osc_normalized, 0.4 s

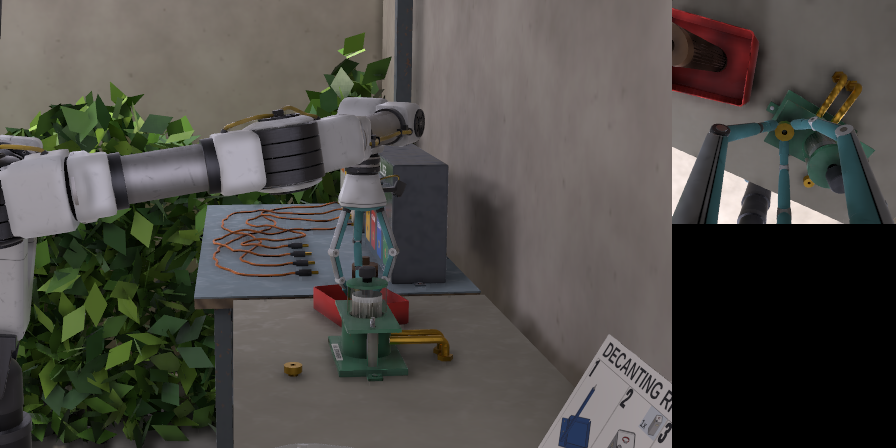R 606 118 948, 0 0 -100, -7 -100 0, 24, tips 0 -17 199, 16 9 199, -17 10 199. Camera 263 -1552 1377, 17 97 -18, 98 -18 0

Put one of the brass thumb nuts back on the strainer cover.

[0.000, 0.000, 0.000, 0.000, 0.000, 0.000, 0.57, 0.000, -0.138, 0.024, 0.137, 0.093, 0.039, -0.156, 0.091, 0.046]
